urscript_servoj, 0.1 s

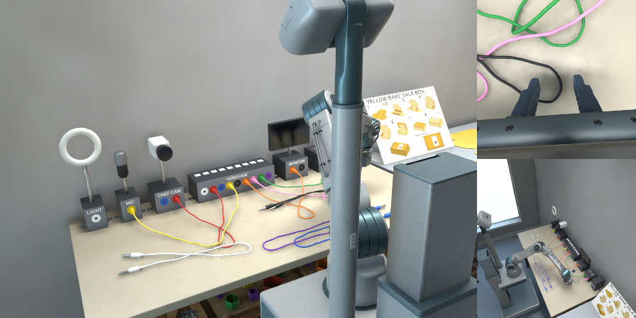R joints 14 51 -47 83 56 63 -93, 553 -381 43, 25 7 -97, 29 -96 1, 44. Torso joints 419. Base. Camera -633 593 703, 86 -37 -35, -41 -91 -6
servoj([0.2467, 0.8839, -0.8166, 1.4513, 0.9800, 1.0916, -1.6174])
rq_move(152)
set_torso([0.419])
set_base([0.000, 0.000, 0.0000])

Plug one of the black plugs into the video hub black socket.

servoj([0.2177, 0.8209, -0.8596, 1.4255, 0.9331, 1.1778, -1.5943])
set_torso([0.420])
set_base([0.000, 0.000, 0.0002])
